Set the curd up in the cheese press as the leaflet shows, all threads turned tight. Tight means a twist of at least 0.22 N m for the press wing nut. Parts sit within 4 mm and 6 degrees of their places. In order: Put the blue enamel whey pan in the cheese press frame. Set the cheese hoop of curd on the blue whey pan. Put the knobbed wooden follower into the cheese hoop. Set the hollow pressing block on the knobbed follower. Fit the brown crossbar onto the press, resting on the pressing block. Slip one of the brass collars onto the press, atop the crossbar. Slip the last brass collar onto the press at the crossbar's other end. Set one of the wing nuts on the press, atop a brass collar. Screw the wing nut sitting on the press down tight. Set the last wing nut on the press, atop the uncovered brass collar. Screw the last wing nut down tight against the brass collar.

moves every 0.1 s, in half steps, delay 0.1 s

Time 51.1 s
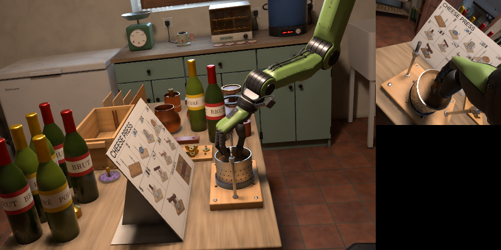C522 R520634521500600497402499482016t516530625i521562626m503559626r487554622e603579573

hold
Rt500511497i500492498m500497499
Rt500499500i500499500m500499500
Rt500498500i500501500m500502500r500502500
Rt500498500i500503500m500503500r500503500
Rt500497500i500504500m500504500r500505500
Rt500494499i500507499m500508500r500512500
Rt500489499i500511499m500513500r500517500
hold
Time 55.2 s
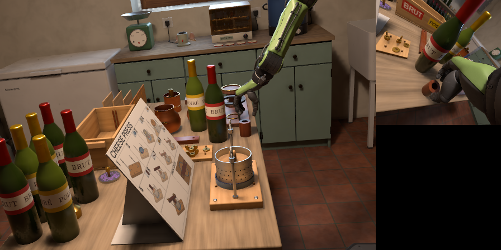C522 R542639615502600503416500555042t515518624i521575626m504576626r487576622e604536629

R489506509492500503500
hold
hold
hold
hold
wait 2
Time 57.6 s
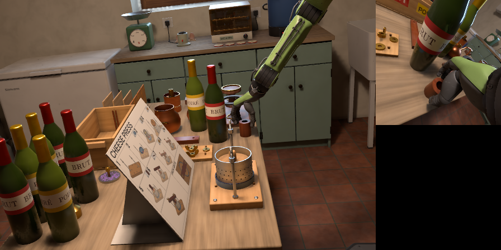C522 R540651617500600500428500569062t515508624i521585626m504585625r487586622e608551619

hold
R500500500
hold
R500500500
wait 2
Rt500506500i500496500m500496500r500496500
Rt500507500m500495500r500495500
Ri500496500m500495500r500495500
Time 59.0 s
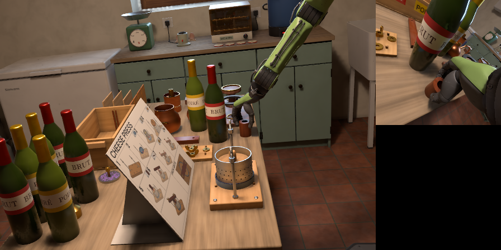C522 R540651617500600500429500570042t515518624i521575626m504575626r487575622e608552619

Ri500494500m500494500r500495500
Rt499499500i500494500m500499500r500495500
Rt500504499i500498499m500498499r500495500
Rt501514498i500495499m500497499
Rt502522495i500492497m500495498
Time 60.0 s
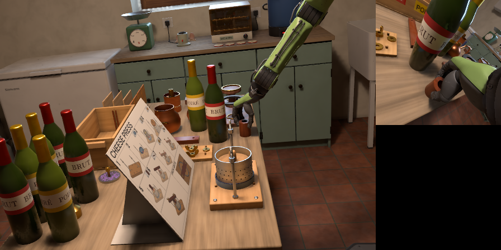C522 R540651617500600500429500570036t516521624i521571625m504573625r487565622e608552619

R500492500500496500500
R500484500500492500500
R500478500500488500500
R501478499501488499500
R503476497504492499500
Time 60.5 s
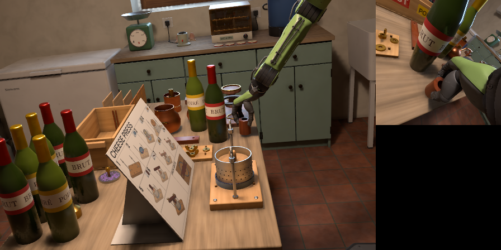C522 R540648617500600500424500565036t516521624i521571625m504573625r487565622e607547623

R507474487504496499500
R519480457503500497500
R524484426501502496500
R513480406499498496500
R493476401497492497500
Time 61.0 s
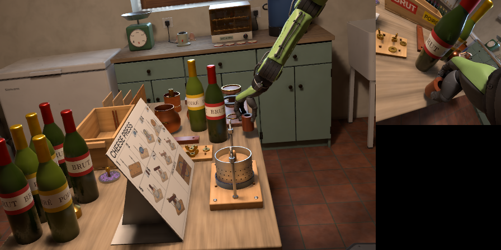C522 R543642606503600502423501564036t516521624i521571625m504573625r487565622e608548622

R472472406497488500500
R458466412497486503500
R446462420499484504500
R440456427501484504500
R435452432503484506500
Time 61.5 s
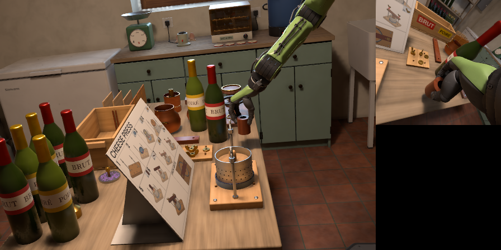C522 R532633582501600501416500554036t516521624i521571625m504573625r487565622e604557614

R434448436502482507500t500515497
R435446440502482507500
R437444439502482507500
R441442434502480507500
R448444430502480507500
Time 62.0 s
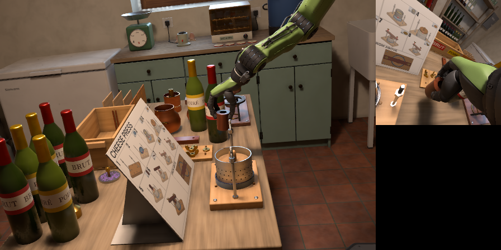C522 R514618565494600503408493539036t515521624i521571625m504573625r487565622e593562603

R462450421501478504500
R477460411499474501500
R503478405496472499500
R524494403496470496500
R541506406494468494500
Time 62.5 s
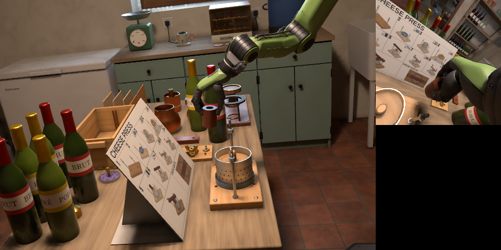C522 R508608541493600500402493516036t515521624i521571625m504573625r487565622e590570587

R550514412496470493500
R550522426498472493500
R543524441501474493500t500516496
R529522464504480496500t500515497
R515518481504486499500
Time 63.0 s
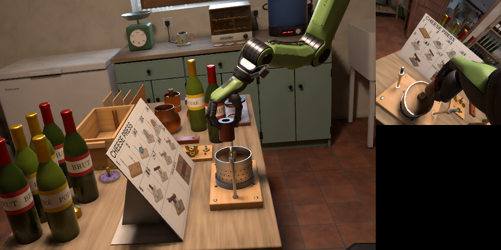C522 R520613521499600498401499489036t515521624i521571625m504573625r487565622e598577575

R507512493
R503504497500498500500
hold
hold
hold
R499520499501498499500
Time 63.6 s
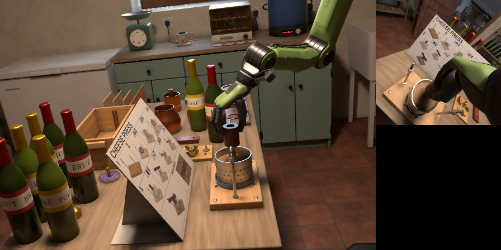C522 R521615520500600500401500484036t515521624i521570625m504573625r487565622e599578574

R497540500503496497500
R499548501501496499500
R499546501500496500500
R500540500500496500500
R500530500500496500500
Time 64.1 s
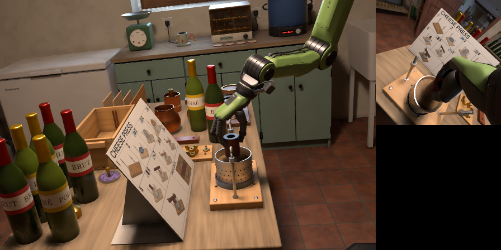C522 R520626520501600501402501480036t515521624i521570625m504573625r487565622e601579572

R500516500
hold
Rt501517496
Rt501515497
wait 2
Rt501508498i500496499m500497499
Rt500501500i500499500m500499500
Rt500499500i500502500m500502500r500502500
Rt500498500i500503500m500503500r500503500
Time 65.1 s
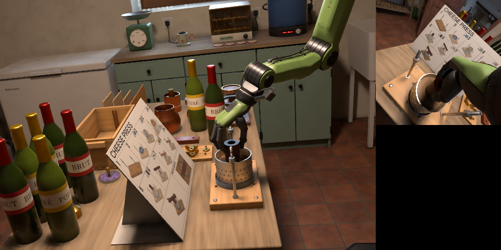C522 R520628520501600501402501479039t515519624i521571625m504573625r487565622e601579572

Rt500497500i500504500m500504500r500505500
Rt500493500i500508500m500507500r500511500
Rt500490500i500511500m500510500r500515500
Ri500509500r500513500
Rt500496500r500509500
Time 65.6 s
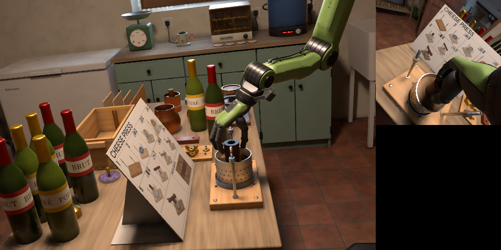C522 R520628520501600501402501479057t515511624i521582625m504583625r487580622e601579572

Ri500502500
hold
hold
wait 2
R500492500
R500480500500502500500
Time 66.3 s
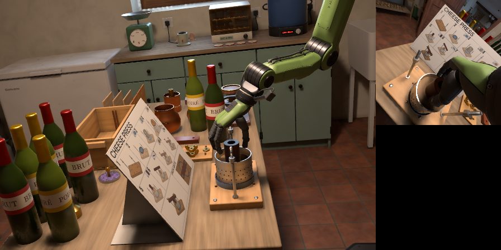C522 R520628520501600501402501479062t515508624i521585625m504586625r487586622e601579572

R500464500500504500500
R500448500500506500500
R503436503499508501500
R510430507499508504500
R523430517499510501500
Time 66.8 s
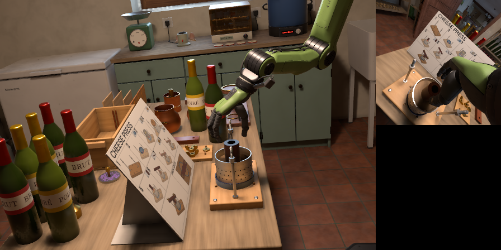C522 R521615520500600500401500485062t515508624i521585625m504586625r487586622e599578575

R543436530500512500500
R551446536500514500500
R550456535501512499500
R541466529501510499500
R530474521501508499500
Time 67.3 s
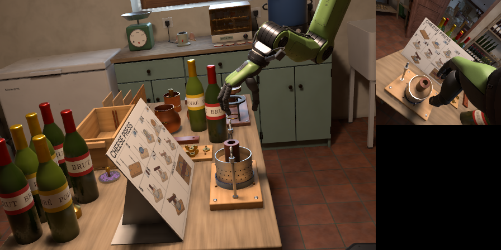C522 R532600529499600500400499496062t515508624i521585625m504586625r487586622e602575586

R517484511
hold
R501500499
hold
hold
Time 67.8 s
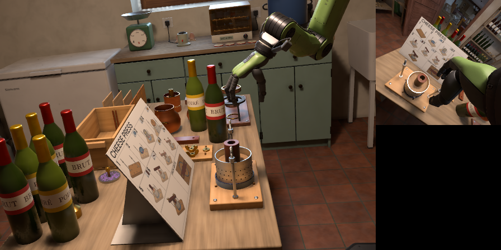C522 R536597531500600500400500498062t515508624i521585625m504586625r487586622e602574588

hold
hold
B500500493
B500500480
R501500501500502500500 B500500465
B500500453
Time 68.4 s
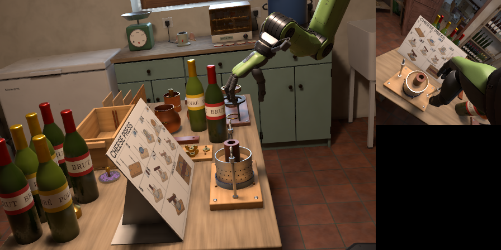C522 R536597535500600500400500502062t515508624i521585625m504586625r487586622e605574591

B500500443
R501500501 B500500435
B500500430
B500500428
B500500427
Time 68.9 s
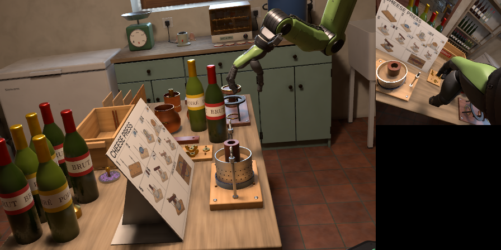C522 R540597565500600500403500526062t515508624i521585625m504586625r487586622e622574603

B500500430
R500500500 B500500437
B500500446
B500500456
B500500468
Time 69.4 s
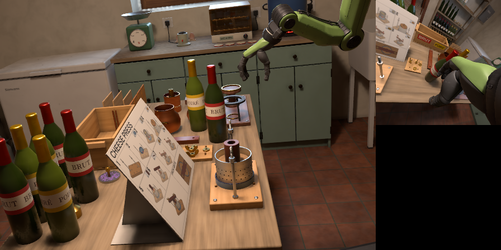C522 R552597593500600500413500549062t515508624i521585625m504586625r487586622e639574610

B500500481
R499498499 B502500496
R497498497 B510500512
B523501528
B537501542
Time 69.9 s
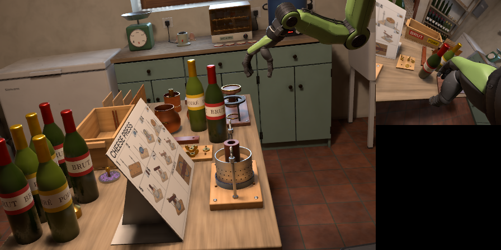C522 R549596593499600500413500549062t515508624i521585625m504586625r487586622e634574609

R487506496501498499500 B548502553
R490504496 B556503562
B560504567
B560504566
B557503562
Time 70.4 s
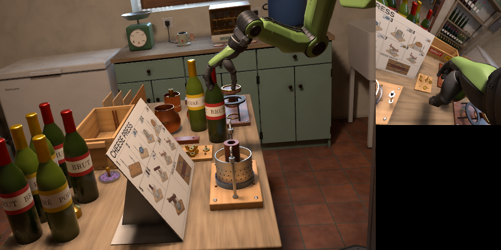C522 R511597563500600500404500529062t515508624i521585625m504586625r487586622e587574594

B551503555
B542502547
B530501533
B517501518
hold
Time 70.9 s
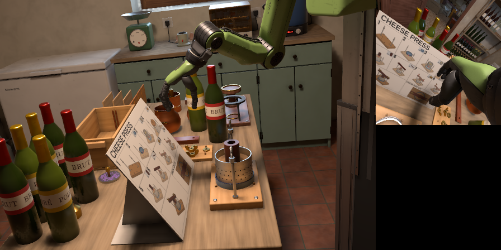C522 R484597532500600500401500512062t515508624i521585625m504586625r487586622e558574579

R507498507499502501500
hold
R500500500
hold
hold
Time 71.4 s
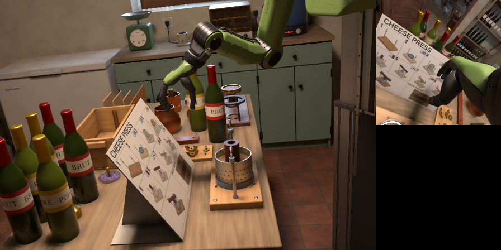C522 R485597532500600500401500513062t515508624i521585625m504586625r487586622e558574579

hold
hold
hold
hold
R499504499
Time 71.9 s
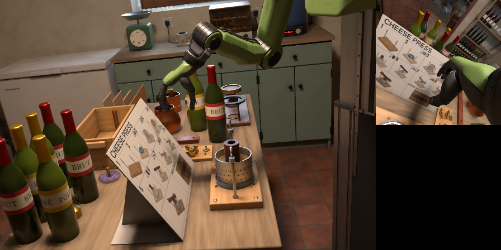C522 R484597532500600500401500512062t515508624i521585625m504586625r487586622e558574579

R500516500e500516500
R501532501e500534500
R500544500e500544500
R500544497e501544499
R500536497e499540499
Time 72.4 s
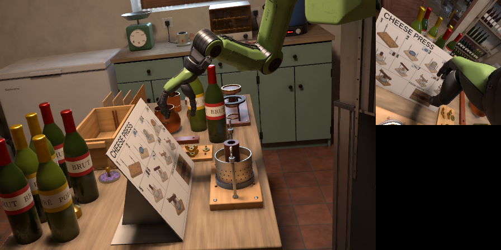C522 R484605532500600500401500512062t515508624i521585625m504586625r487586622e558582579

R501520499e499524499
hold
hold
hold
R500500500
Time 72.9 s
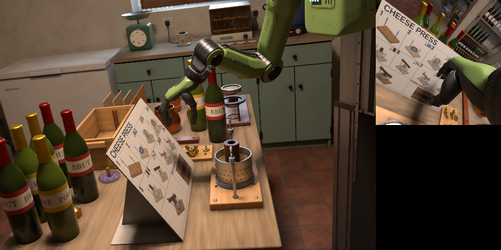C522 R484608532500600500401500513062t515508624i521585625m504586625r487586622e558586579

hold
R502508513501506499500
R505520532503514494500
R509532554506522491500
R511542569507530490500
R512546576508534491500
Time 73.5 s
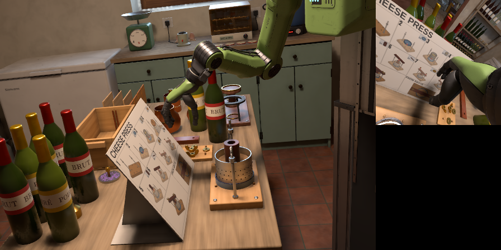C522 R486614541505600503403504525062t515508624i521585625m504586625r487586622e559582586

R514544580508536494500
R511542580510536496500
R508540580510536496500
R505540583510536498500
R503538583510534501500
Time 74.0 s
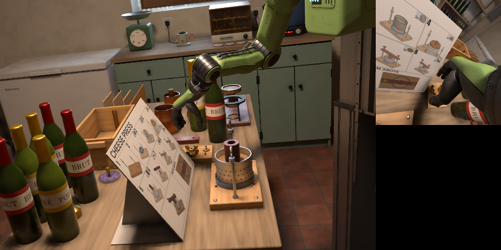C522 R490626562512599508418505557062t515508624i521585625m504586625r487586622e560575596

R500536583510534504500
R498534585510536504500
R497532583510536507500
R496532585509534508500
R494530584509534511500
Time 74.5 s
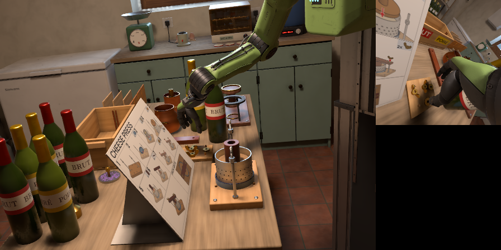C522 R490636586511599513441496581062t515508624i521585625m504586625r487586622e559571601

R494526581509534511500
R491524578507534513500
R487524571506534514500
R478522560504534513500
R467520546502534513500
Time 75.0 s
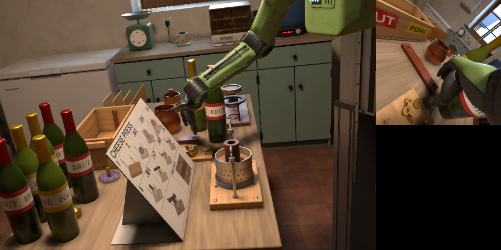C522 R486645608504598517475484596062t515508624i521585625m504586625r487586622e554571600

R447516535499532513500
R428512528497528511500
R425508522494522509500
R437508517493516504500
R458508512494510500500
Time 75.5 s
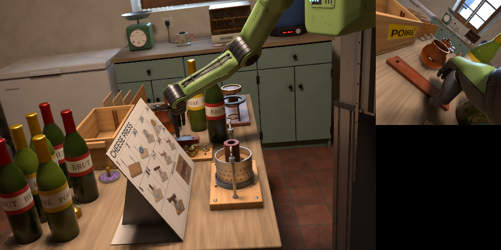C522 R470648615499599513499487599062t515508624i521585625m504586625r487586622e537573588

R480510506494508497500
R494508503
hold
hold
hold
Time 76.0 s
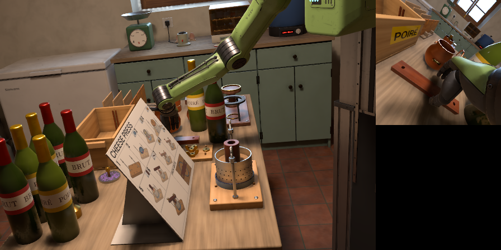C522 R466650616501599510503490599062t515508624i521585625m504586625r487586622e533573584

hold
R504514507t500505500i500495500m500495500r500495500
R509528514497502500500
R507532510494502500500t500502500i500499500m500499500
R503528503t501509500i500496500m500498500
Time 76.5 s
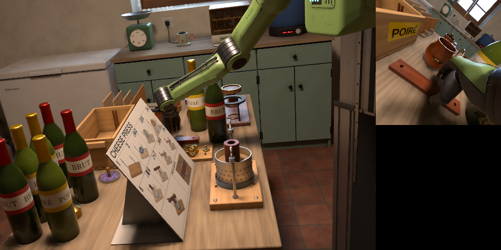C522 R467655618501600508504492600054t515512624i521581625m504582625r487581622e531573583

R503520500496500501500t500503500i500498500
R503516500497500500500t501508499i500494499m500496499
R501512501497500500500t500497500i500501500m500499500
R500510500497500500500t500496500
hold
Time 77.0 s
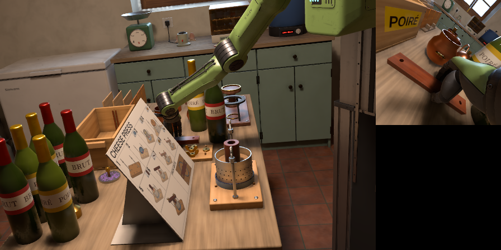C522 R468659618500600505504495600047t515517624i521578625m504580625r487581622e529573580

hold
Rt500498500
R500500500
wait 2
Rt500504500i500496500m500496500r500496500
Rt500505500i500495500m500495500r500495500
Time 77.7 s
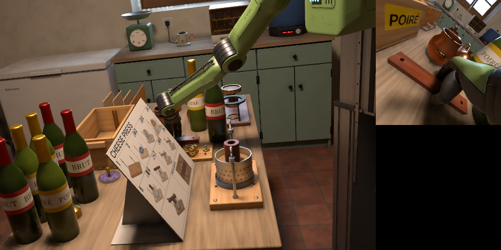C522 R468660618501600504504496600051t515514624i521579625m504579625r487580622e529573580

Ri500495500m500495500r500495500
Rt500505500i500495500m500495500r500495500
Rt500504500i500495500m500495500r500494500
Rt500504500i500495500m500495500r500494500
Rt500504500i500495500m500495500r500494500
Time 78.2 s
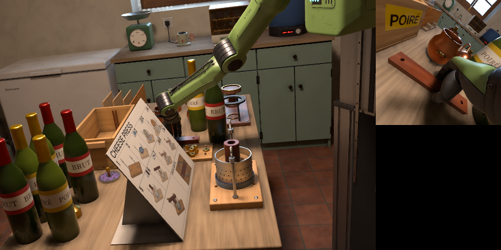C522 R467660618501600504504496600037t515519624i521571625m504571625r487571622e529573580

Rt500505500i501500500m500495500r500494500
Rt500501500i500499500m500499500r500495500
Rt501512498i500493499m500497499r500498499
Rt502524494i499486497m501494498r501496499
Rt503533490i499483495m501491497r501495498
hold
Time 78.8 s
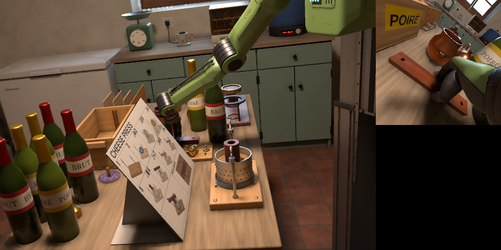C522 R467660618501600504504496600033t515520624i521569626m504568625r488566622e529573580

Rt502533489i499481494m500490496
Rr500496499
hold
Rt502532490
hold
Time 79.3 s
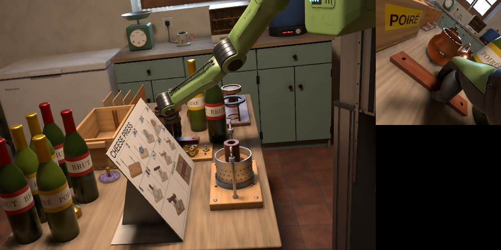C522 R468660618500600504504496600032t516521624i520569625m504567625r487566622e529573580

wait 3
R501500501
hold
Rt501532490
hold
hold
R500492500503500500500
R500484500
R500476500506500500500
R501468499507500498500t500532490
R506462500508496500500
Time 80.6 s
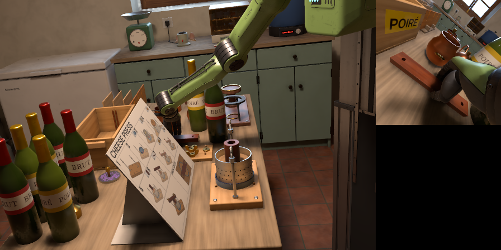C522 R468656618501600507504493600032t516521624i520569625m504567625r487566622e531573583

R508454500510494501500
R510434501514494500500
R504412501517494497500
R490402493516498498500
R474398483513502498500
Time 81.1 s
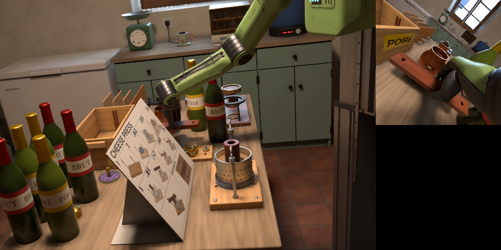C522 R468635618501598522499478598032t515521624i520569625m504567625r487566622e538569594

R464400474507500498500
R458404462503496500500
R458412451499490499500
R460416444496486499500
R461422437494482500500
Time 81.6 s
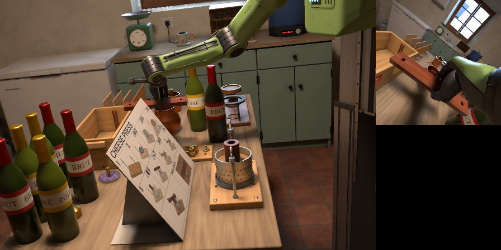C522 R459612609501597524495476597032t515521624i520569625m504567625r487566622e530564594

R464422431493476499500t499532489i501481494m501491497
R469426426493472499500
R473430421493468499500
R480440420493464499500i499483495m500490497
R487448421494464500500
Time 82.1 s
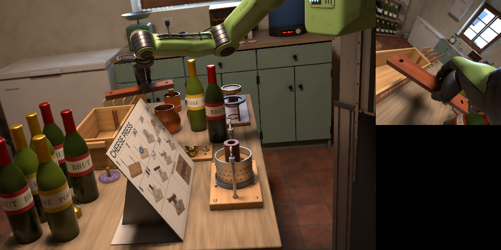C522 R450592589496598518470482594032t513521624i522568625m504568625r487567622e524563590

R495460422494464500500
R500470422494464497500t502532490
R507478421496462496500
R513486421496462496500
R519492423496464496500
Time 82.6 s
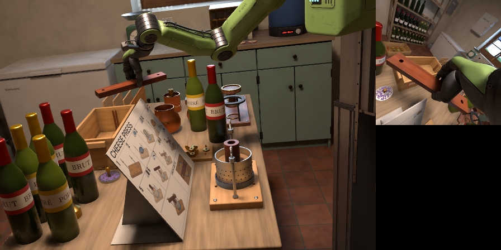C522 R449583568493599512439487578032t513521624i522568625m504568626r487567622e523567584

R521496423496464496500t503533490
R526500425496464496500
R529504425496464496500
R530506426496462496500
R531506427497462497500
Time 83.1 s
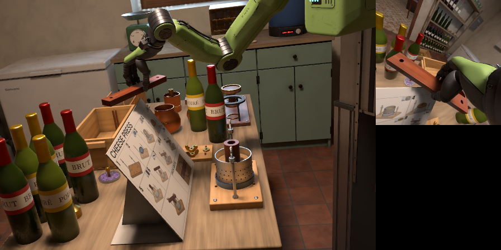C522 R456583545494600506413492549032t514521624i522568625m504568626r487567622e527574575

R536510429499464496500
R539514432499464496500
R540518433499464496500
R541520434499464496500t504533489
R543524436499462496500
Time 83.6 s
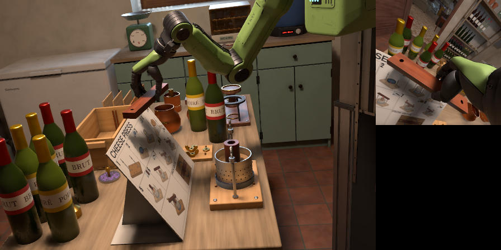C522 R467587527496600503401496517032t514521624i522568625m504568626r487567622e535583565

R547528437499462496500
R549530438499464496500
R550532440499464496500
R550530443499466496500
R547528448497470497500
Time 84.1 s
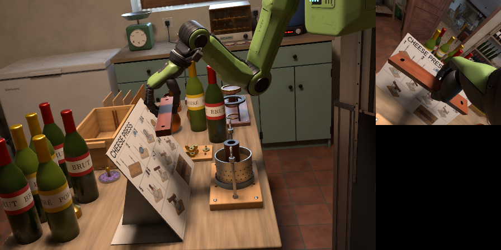C522 R478595513499600502401499485032t515521624i522568626m504568626r487567622e549591554

R538520458499478499500
R526514470499484499500
R515508484499492499500
hold
hold
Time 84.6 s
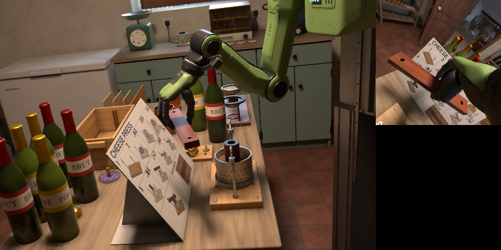C522 R485599505500600500405500469032t515521624i522568626m504568626r487567622e556593549

hold
B500500496
B500500486
B500500471
B500500457
